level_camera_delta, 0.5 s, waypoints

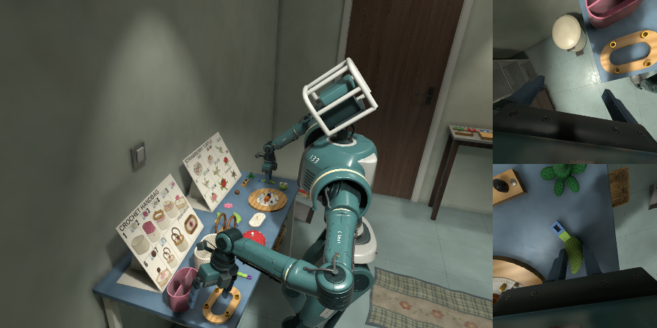R 145 987 1780, 0 100 2, 42 -2 91, 29. L -97 814 742, -29 95 -10, 76 30 58, 110. Base. Camera 1003, 1 45 90, 100 -2 0

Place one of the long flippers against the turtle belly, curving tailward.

R497439494501490501471
